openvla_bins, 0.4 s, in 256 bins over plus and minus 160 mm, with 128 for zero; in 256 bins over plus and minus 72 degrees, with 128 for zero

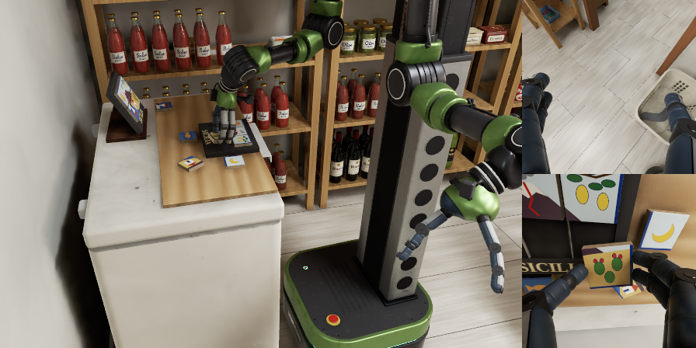R -121 -116 1335, -17 91 39, 40 42 -81, 48, tips 0 -33 145, 12 33 147, -12 33 147. L 306 150 739, -38 91 -18, -78 -21 59, 126, tips 0 75 145, 12 -74 147, -12 -74 147. Base. Camera 1536, -1 -85 -53

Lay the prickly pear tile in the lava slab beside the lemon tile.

130 127 135 131 139 126 68 128 128 128 128 128 128 128 128 128 128 128 128 128 128 128 255 128 128 128 128 128 128 128 128 128 128 128 128
